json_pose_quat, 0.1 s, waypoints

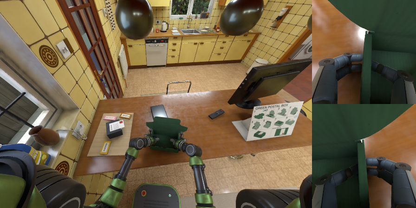R 487 -150 16, 63 -6 -77, -8 -100 1, 5, tips 0 -12 128, 12 11 130, -12 11 129. L 498 62 13, 63 -5 -78, -8 -100 0, 5, tips 0 13 128, 12 -9 131, -12 -9 130. Base. Camera 111 5 840, 68 4 -74, 6 -100 0
{"right": {"position": [0.487, -0.150, 0.016], "rotation": [0.021, 0.941, -0.037, 0.336], "gripper": 0.005, "thumb": [0.000, -0.012, 0.128], "index": [0.012, 0.011, 0.130], "middle": [-0.012, 0.011, 0.129]}, "left": {"position": [0.498, 0.062, 0.013], "rotation": [0.014, 0.942, -0.040, 0.334], "gripper": 0.005, "thumb": [0.000, 0.013, 0.128], "index": [0.012, -0.009, 0.131], "middle": [-0.012, -0.009, 0.130]}, "base": [0.000, 0.000, 0.000]}

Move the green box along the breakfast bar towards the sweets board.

{"right": {"position": [0.488, -0.151, 0.015], "rotation": [0.021, 0.941, -0.037, 0.335], "gripper": 0.024, "thumb": [0.000, -0.022, 0.129], "index": [0.012, 0.020, 0.130], "middle": [-0.012, 0.020, 0.130]}, "left": {"position": [0.499, 0.062, 0.012], "rotation": [0.015, 0.942, -0.040, 0.333], "gripper": 0.026, "thumb": [0.000, 0.024, 0.129], "index": [0.012, -0.021, 0.131], "middle": [-0.012, -0.020, 0.130]}, "base": [0.000, 0.001, 0.000]}
